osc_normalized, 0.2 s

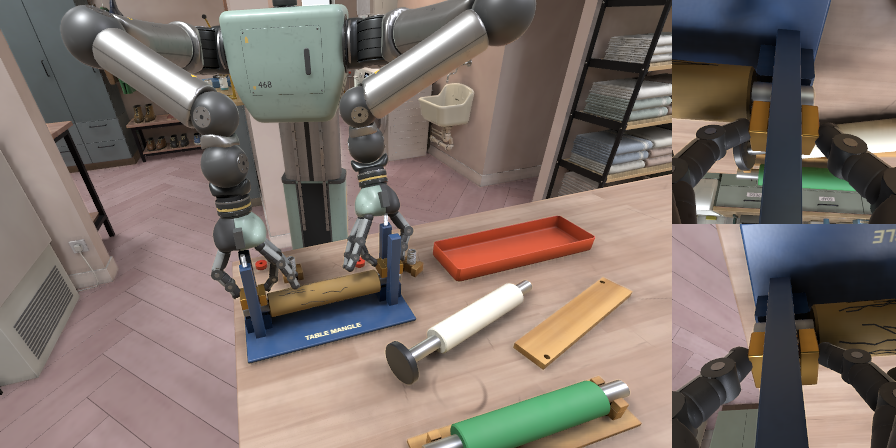R 586 3 106, 20 8 -98, -38 93 0, 40, tips 0 -30 144, 23 83 143, 0 28 146, -23 80 144. L 480 258 107, 46 19 -87, -38 92 0, 40, tips 0 30 144, 23 -81 144, 0 -28 146, -23 -85 142. Base. Camera 1071 243 544, -85 -12 -52, -11 99 -5

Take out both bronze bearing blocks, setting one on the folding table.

[0.000, 0.001, 0.132, 0.000, 0.000, 0.000, 0.60, 0.000, 0.000, 0.000, 0.000, -0.006, 0.003, 0.000, 0.000, 0.000, 0.000, -0.007, 0.003, -0.005, -0.001, 0.141, 0.000, 0.000, 0.000, 0.59, 0.000, 0.000, 0.000, 0.000, 0.007, 0.004, 0.000, 0.000, 0.000, 0.000, 0.000, 0.000, 0.000, 0.000, 0.000]
